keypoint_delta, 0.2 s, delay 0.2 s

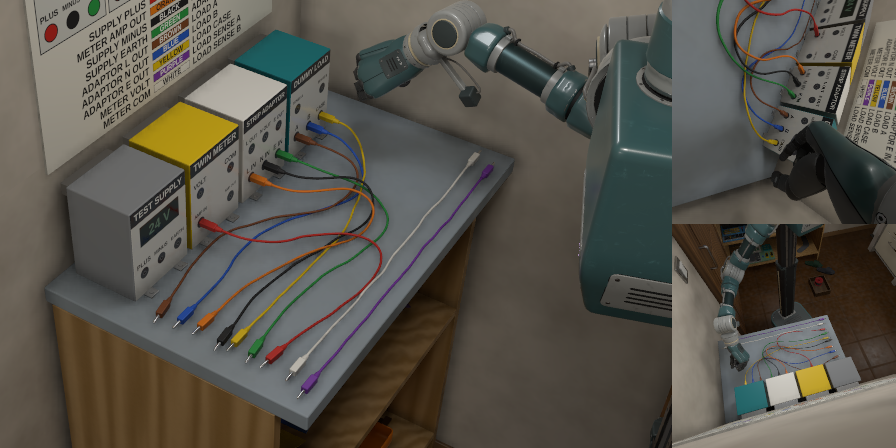R 126 983 1550, -10 68 73, -87 29 -39, 7, tips 16 31 124, 15 64 125, 7 43 69, -10 41 63, -22 39 57. Base. Camera 1104, 4 63 77, 100 -6 0

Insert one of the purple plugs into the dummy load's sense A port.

R518504481593498477580500504t500499500i500499500m500500502r500500503l501500503
